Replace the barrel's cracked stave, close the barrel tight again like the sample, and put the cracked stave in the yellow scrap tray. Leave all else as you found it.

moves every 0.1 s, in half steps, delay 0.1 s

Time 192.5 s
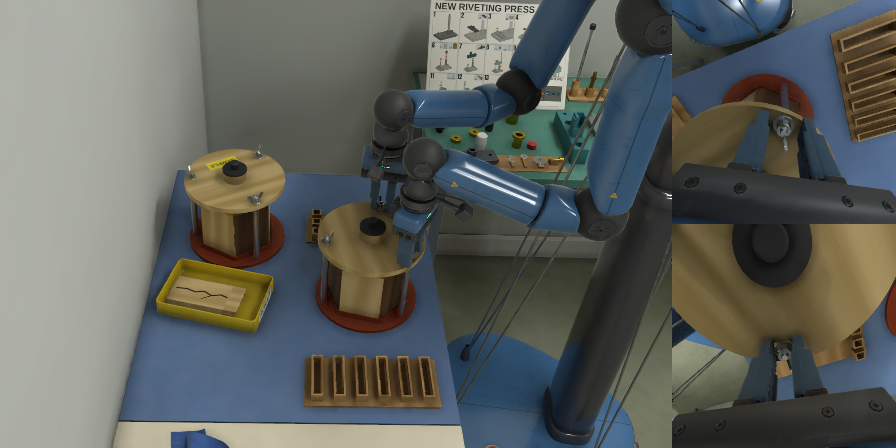C540 R534745553499600500401499514028e604696593 L546746514500600500451500413040e624702501

hold
hold
R501498502 L500496500
R502490503502504499500 L500486500
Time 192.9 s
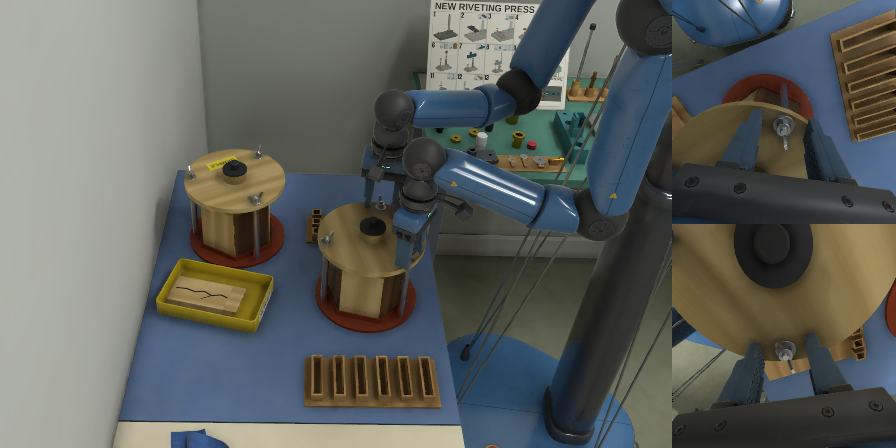C540 R534745553499600500401499514046e604696593 L546746514500600500451500413046e623702501

R503478505500506497540 L502476499500500500540
R501466504499504498540 L502466496500498500540
R498464511500498500540 L504464492500494500540
R497474531500492500539 L510476483500484500540
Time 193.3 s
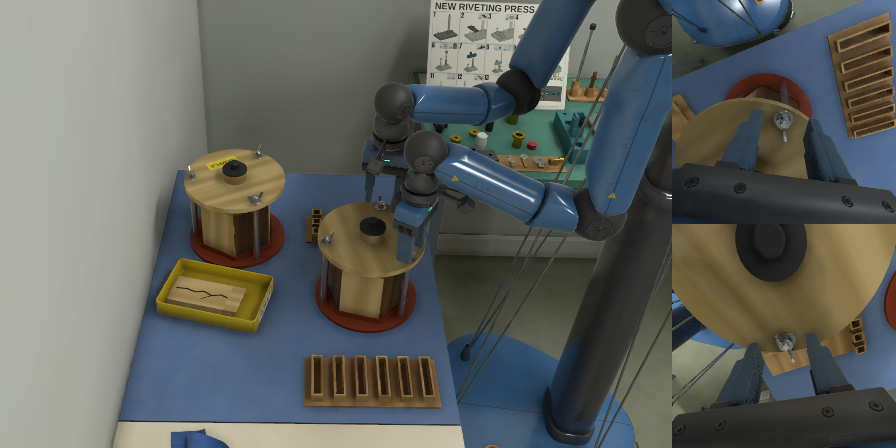C540 R535741554500600500401500517055e603696593 L546741514500600500451500413046e622702501

R498486553500486500500 L518490470500474500540
R496490574500480500500 L522494462500468500534
R494490585500478500500 L524494458500464500500
R496490581500478500500 L524494458500462500500
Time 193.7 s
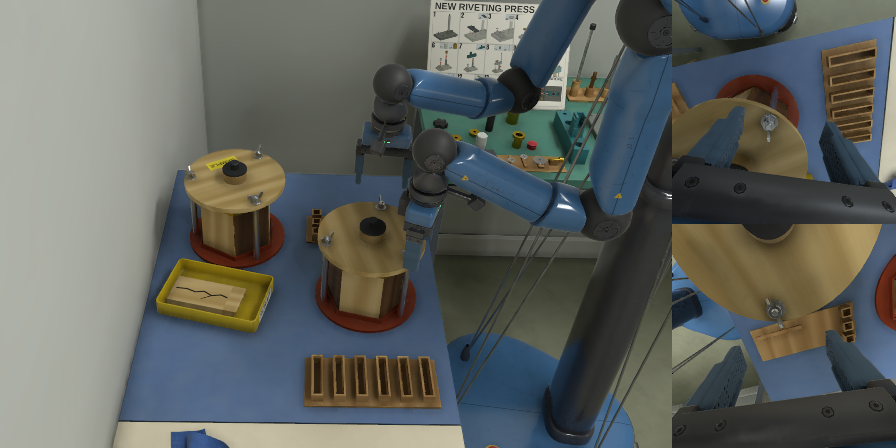C540 R534736565500600499400500507088e605697597 L549737508500600500468500405089e626702501

R496492567502482499500 L526496457499464498500
R495496545503488500500 L525496455497464500500
R498498526501494502500 L523494457498464501500
R501498512 L521494461500468500500
